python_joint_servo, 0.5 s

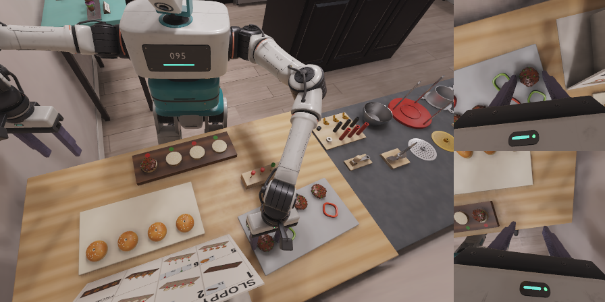R joints 128 67 -112 109 -72 99 -139, 400 -340 175, 0 0 -100, 0 -100 0, 74. L joints 103 24 -125 57 -71 64 -140, 654 254 26, 19 4 -98, 20 -98 0, 70. Torso joints 339. Base. Camera 774 89 736, -54 8 -84, 7 100 5
right.servo_j([2.236, 1.168, -1.947, 1.901, -1.251, 1.721, -2.430])
right.gripper.move(0.074)
left.servo_j([1.800, 0.420, -2.178, 1.001, -1.236, 1.119, -2.444])
left.gripper.move(0.070)
torso.move(0.339)
base.move(0.000, 0.000, 0.000)

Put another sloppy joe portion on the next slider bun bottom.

left.gripper.move(0.047)
